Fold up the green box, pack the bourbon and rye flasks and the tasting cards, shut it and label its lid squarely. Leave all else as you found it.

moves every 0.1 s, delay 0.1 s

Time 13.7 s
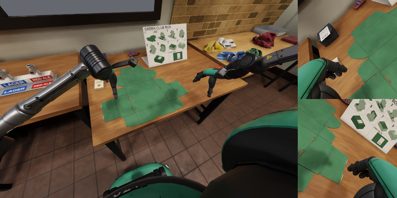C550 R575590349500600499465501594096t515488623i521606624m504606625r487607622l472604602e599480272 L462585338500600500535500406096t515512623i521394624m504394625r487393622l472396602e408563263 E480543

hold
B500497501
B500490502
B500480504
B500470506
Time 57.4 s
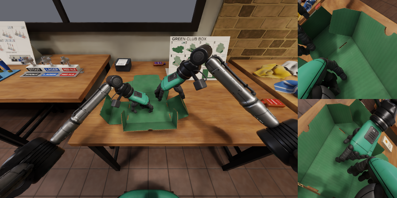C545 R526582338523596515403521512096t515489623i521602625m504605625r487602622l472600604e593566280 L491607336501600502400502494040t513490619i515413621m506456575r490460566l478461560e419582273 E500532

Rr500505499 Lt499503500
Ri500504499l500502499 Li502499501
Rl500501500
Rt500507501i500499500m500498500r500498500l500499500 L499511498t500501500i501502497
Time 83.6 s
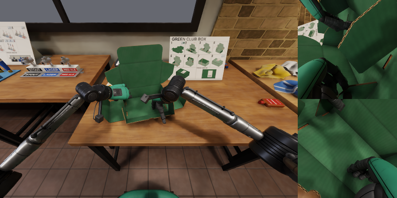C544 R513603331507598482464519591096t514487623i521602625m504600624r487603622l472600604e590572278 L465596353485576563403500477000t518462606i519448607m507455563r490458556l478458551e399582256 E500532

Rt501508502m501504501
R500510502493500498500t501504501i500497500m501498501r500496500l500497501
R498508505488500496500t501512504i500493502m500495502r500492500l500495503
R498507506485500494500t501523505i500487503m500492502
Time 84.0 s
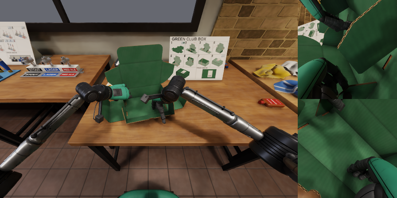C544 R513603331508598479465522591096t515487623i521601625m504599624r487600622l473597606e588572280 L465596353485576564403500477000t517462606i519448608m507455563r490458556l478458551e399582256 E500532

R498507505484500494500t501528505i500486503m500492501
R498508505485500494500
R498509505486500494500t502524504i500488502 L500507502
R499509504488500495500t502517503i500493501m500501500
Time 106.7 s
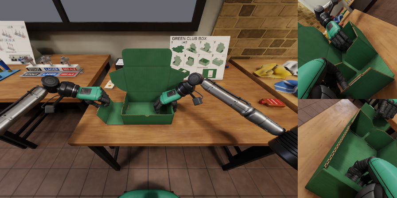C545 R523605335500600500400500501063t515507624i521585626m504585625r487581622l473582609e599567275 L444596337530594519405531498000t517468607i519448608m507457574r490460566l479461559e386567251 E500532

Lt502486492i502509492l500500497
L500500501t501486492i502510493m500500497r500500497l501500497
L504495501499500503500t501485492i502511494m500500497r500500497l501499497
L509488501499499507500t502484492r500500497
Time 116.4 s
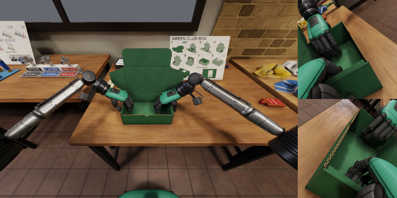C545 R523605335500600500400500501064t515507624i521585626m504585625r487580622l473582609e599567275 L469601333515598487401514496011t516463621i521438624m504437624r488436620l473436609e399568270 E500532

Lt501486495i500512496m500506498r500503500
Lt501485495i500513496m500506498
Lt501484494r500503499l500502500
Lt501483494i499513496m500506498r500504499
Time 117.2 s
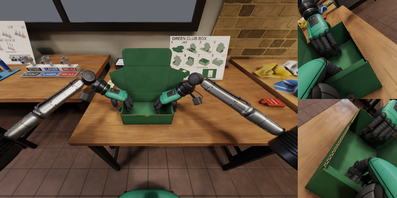C545 R523605335500600500400500501063t515507624i521585626m504585625r487580622l473582609e599567275 L469602333514598487401514496004t516460621i520442624m505441624r488440620l473438609e399568270 E500532

Lt502478491i500515494m500507497r500503499l500503499
hold
hold
L501509501497500500500
L502513502495500500500t501484494i499511496m500505498r500502500l501502500
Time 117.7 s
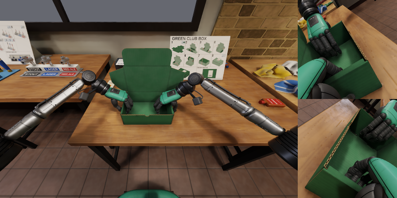C545 R523605335500600500400500501063t515507624i521585626m504585625r487580622l473582609e599567275 L469602333514598485401514496003t516460622i521442624m504441623r488441620l472440608e400568270 E500532

L502516502493500500500t500488496i499509497m500504499r500501500
L501519501493500501500t501487495i499508497m500502499r500500501l500500501
L501519501493500501500t501489496i499506498m500501500
L501520501492499500500t501490496i500505498
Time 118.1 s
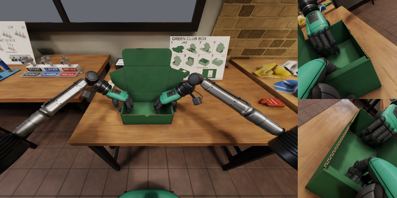C544 R523605336500600500400500501064t515507624i520585626m504585625r487580622l473582609e599567276 L469604334514597479401513496005t516462622i521443624m504442623r487441621l473440609e402569273 E500532

L501520501t500491497i500504499r500501500l500501500
Lt500491497m501500500
L500518501t500491497m500499500
Lt500492498l500501500
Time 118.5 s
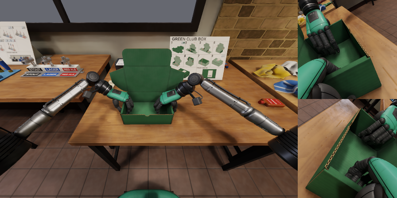C544 R523605336501600501400501502064t515507624i520585626m504585625r487580622l473582609e599567276 L469604334514597479401514496006t517463622i521443624m504442624r487442621l472440609e402569273 E500532

Li500503499
hold
R500502503499500500500 Ll501501500
hold
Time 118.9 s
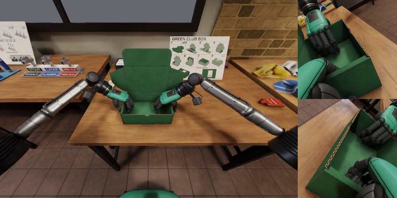C544 R523605336500600500400500502063t515507624i520585626m504585625r487580622l473582609e599567276 L469604334515597480401514496006t517464623i521443624m504441624r487442621l472441610e402569273 E500532

R500503504500500499500
hold
hold
R500502503499500500500
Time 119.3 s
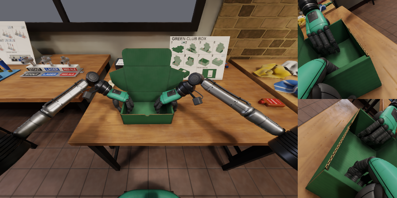C544 R523605336500600501400500502063t515507624i521585626m504584625r487580622l473582609e599567276 L469605334515597480401514496006t517464623i521443624m504441624r487442621l472442610e402569273 E500532

hold
R499502502500500500500
R499502502
hold
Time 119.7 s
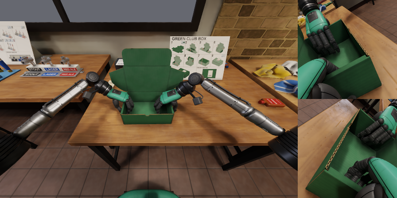C544 R523605336500600501400500502063t515507624i521585626m504584625r487580622l473582609e599567276 L469605334515597480401514496006t517464623i521443624m504441624r487442621l472442610e402569272 E500532

hold
Ri500501500m500501500 Lt500494498i499502499
Rt500497500i500503500m500504500r500504500l500504500 Lt500498499i500501500
Rt500492500i500509500m500509500r500512500l500510499 Lt500501500i500499500r500499500l500499500
Rt500490500i500511500m500512500r500516500l500512497 Lt500501500m500498500r500498500l500498500
Rt500491500i500509499m500510500r500513500l500511496 Lt500501500i500498500m500497500r500497500l500497500
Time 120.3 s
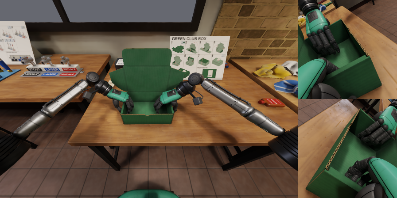C545 R523605336500600500400500501075t515501624i521592626m504591626r487589622l472591609e599567275 L469605334515597480401514496009t517466623i521443624m504441624r487441621l472441610e402569272 E500532

Rt500494500 Lt500502500i500497500m500497500r500497500l500497500
Lt500506500i500492500m500494500r500493500l501493500
Lt499514501i500486501m500488501r500487500l501484500
Lt498518501i500482501m500484501r500487501l502481499
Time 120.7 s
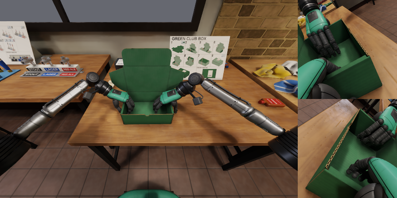C545 R523605336499600500400499501090t515493624i521598625m504599626r487598622l473597606e599567275 L469605334515597480401514496019t517470623i521437624m504435624r487435621l472435610e402569272 E500532

Rt500501500 Lt499519501i500481501m500482502r500484501l503475497
Rt500502500 Lt499518500i500484500m500484501r500483500l503474494
Lt499519500i500490500l501483495
Rt500502500 Lt499520500l499500500
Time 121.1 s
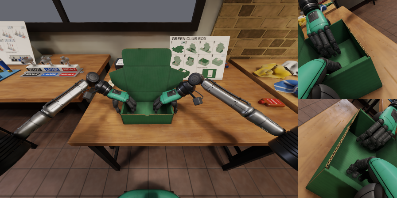C545 R523605336499600501400499502089t515494624i521598625m504599626r487598622l473598606e599567275 L470605334515597480401514495055t516484624i521414625m504414626r488414622l474402606e402569272 E500532

Lt499521499l500507503
Lt499521498m500499500l500505502
Lt498520498l499500500
Lt498519498
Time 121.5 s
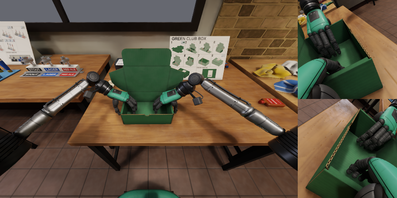C545 R523605336499600501400499502088t515496624i521598625m504599626r487598622l473598606e599567275 L470604334515597478401514495067t516493624i521411625m504411625r488410621l474410609e402569273 E500532

Lt497517498
R499500502498500500500 L497515499495500501500
R499493499493501502500 L497504499501500502500
R500483496489502507500 L497488499507499504500t497510498
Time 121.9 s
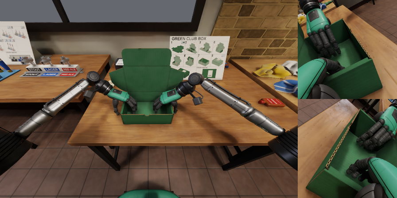C545 R523605335499600498400499502088t515495624i521598625m504599626r487598622l473598606e598567276 L469604334513597479401512495078t515504624i521411625m504411625r488410621l473411609e401569272 E500532

R502467496493503508500 L499468498508498502500t499496501
R504454496498503505500 L500452498507497501500t501488502l499498499
R506448496502504502500 L498447497505497500500t501488502
R511452498504506502500 L493449498503494498500t501492501
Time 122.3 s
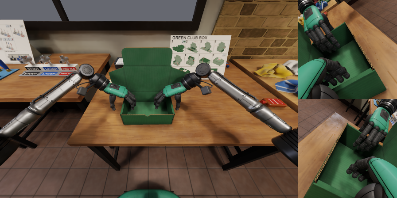C545 R523589333490599491401491506088t515495624i521598625m504599626r487598622l473598606e602562275 L469590333509599491401509493076t514501624i521411625m504411625r488410621l473411609e397563270 E500532

R530470499505511503500 L481460498501487496500
R550489499507516504500e541487459 L468472498500481495500e471485473
R561501498508518504500 L463481497499477494500
R563504498508518503500 L461486497499476493500
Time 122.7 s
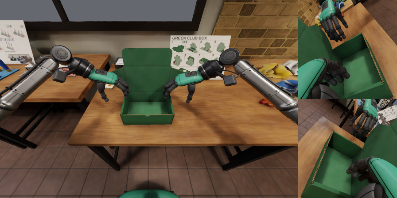C545 R539578333485599503404485523088t515496624i521598625m504599626r487599622l473598606e617556259 L459574332516599496405515472070t515496625i521411625m504411625r488410621l473412610e386557260 E500532

R562506499507518502500 L460489498499476493500
R561506501506518501500 L459490498499476494500
R561506504504517499500 L460489498498476494500
R561506506503517496500 L463489498498477494500
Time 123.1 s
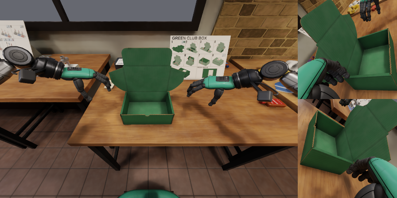C545 R565580333485597517414479546088t515496624i521598625m504599626r487599622l473598606e628543239 L443569331526596503423523440070t515496625i521411625m504411625r488410621l473412610e376546241 E500532

R561507507502517494500 L478494499499486496500
R560507509502517493500 L493499500500495499500
R559507511501516492500 L499501501
R559507511500516492500
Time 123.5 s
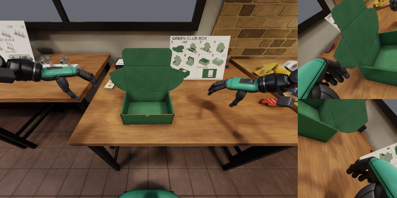C545 R591582338498597523426483565088t515496624i521598625m504599626r487599622l473598606e629531232 L435566331530595507436526427070t515496625i521411625m504411625r487410621l473412610e373539235 E500532

R559507510499516492500
R559506510499517491500 L500500499
R558506511500517491500
R558507512500516491500
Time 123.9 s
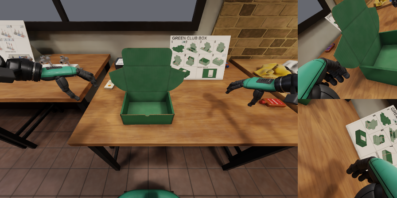C545 R614585342513597521440491580088t515496624i521598625m504599626r487599622l473598606e629531231 L435566331530595507436525427070t515496625i521411625m504411625r487410621l473412610e373539235 E500532

R558507512500516491500
R558507512500516492500
R558507512500516492500
R558508512500516491500e494523520
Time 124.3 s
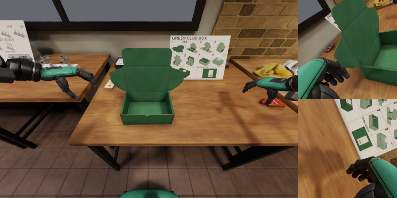C545 R643587347530594515463497593088t515496624i521598625m504599626r487599622l473598606e628541237 L435566331530595507436525427070t515496625i521411625m504411625r487410621l473412610e373539234 E500532

R558507513500517491500
R558506513500517491500
R557508513500516491500
R553507513500515491500
